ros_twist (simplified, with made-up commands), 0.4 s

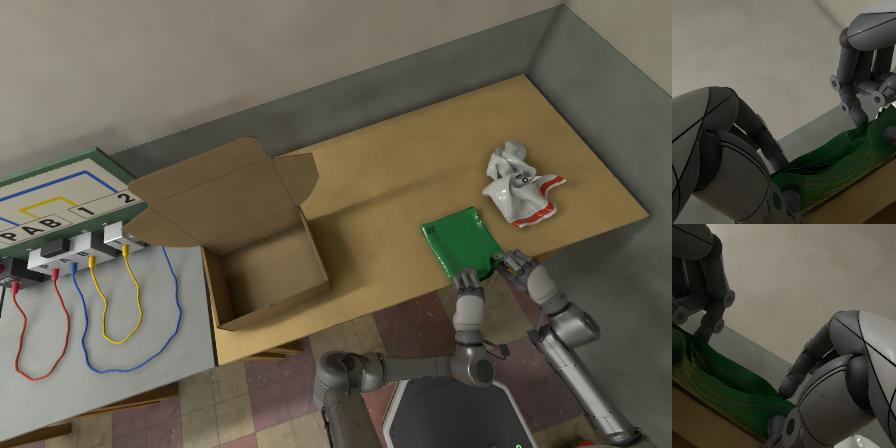R 486 -204 851, 84 26 -47, 45 14 88, 10, tips 16 30 122, 19 64 124, 7 47 80, -11 43 71. L 478 -106 850, 84 -28 -46, -44 14 -89, 9, tips 16 -31 122, 19 -64 124, 7 -47 80, -11 -44 72. Base. Camera 344 195 1693, 43 -2 -90, -30 -94 -12

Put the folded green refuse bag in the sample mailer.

right_twist: {linear: {x: -0.003, y: -0.002, z: -0.011}, angular: {x: 0.00, y: 0.00, z: 0.00}}
right_gripper: {position: 0.000}
right_thumb: {thumb_x: 0.002, thumb_y: 0.013, thumb_z: 0.002}
right_index: {index_x: 0.003, index_y: -0.014, index_z: 0.001}
right_middle: {middle_x: 0.000, middle_y: 0.000, middle_z: 0.000}
right_ring: {ring_x: 0.000, ring_y: 0.000, ring_z: 0.000}
left_twist: {linear: {x: -0.007, y: 0.003, z: -0.011}, angular: {x: 0.00, y: 0.00, z: 0.00}}
left_gripper: {position: 0.000}
left_thumb: {thumb_x: 0.003, thumb_y: -0.016, thumb_z: 0.000}
left_index: {index_x: 0.002, index_y: 0.014, index_z: 0.001}
left_middle: {middle_x: 0.000, middle_y: 0.000, middle_z: 0.000}
left_ring: {ring_x: 0.000, ring_y: 0.000, ring_z: 0.000}
cmd_vel: {linear: {x: 0.000, y: 0.000}, angular: {z: 0.000}}
